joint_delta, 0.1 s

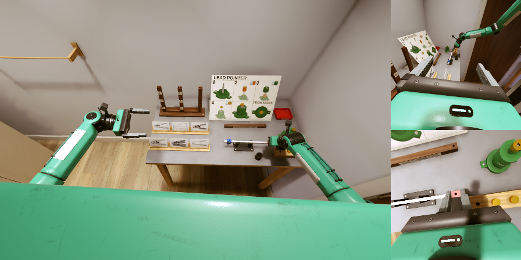R joints 11 38 -27 78 32 -47 16, 600 -415 86, 48 1 -88, 3 -100 0, 23. L joints 9 40 -16 86 128 -75 83, 521 247 329, 8 -99 -7, -100 -8 -6, 110. Torso joints 884. Base. Camera 124 4 911, 54 3 -84, 6 -100 0

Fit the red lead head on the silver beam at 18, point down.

R501495499502492497506477 B500500500
